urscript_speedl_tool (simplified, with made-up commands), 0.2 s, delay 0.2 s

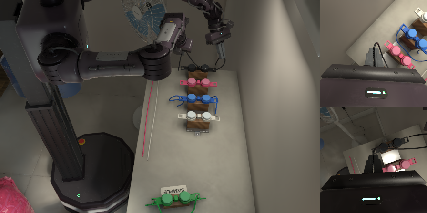R 96 862 1076, 16 87 47, 94 0 -33, 3. L 286 882 1074, 27 86 -42, -83 -1 -56, 3. Base. Camera 1057, 0 76 65, 100 1 0

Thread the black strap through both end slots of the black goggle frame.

right: speedl(in_tool([-0.001, -0.001, -0.002, 0.00, 0.00, 0.00]), a=5)
right: rq_move(255)
left: speedl(in_tool([0.000, 0.002, -0.001, 0.00, 0.00, 0.00]), a=5)
left: rq_move(255)
set_base([0.000, 0.000, 0.00])
